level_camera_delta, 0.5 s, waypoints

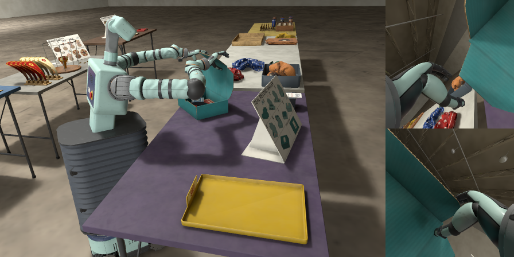R 144 405 1674, 75 52 41, 45 -86 25, 61, tips 13 3 104, 18 76 105, 3 76 105. L 44 466 1999, 65 76 4, -76 65 -3, 57, tips 13 -5 104, 18 -74 105, 4 -74 105. Base. Camera 698, -3 43 90, 100 6 0

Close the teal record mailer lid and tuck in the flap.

R556526415487485521492t500502500i500498500m501498500 L499501501500500501501t500500500i500500500m500500500 B500500500
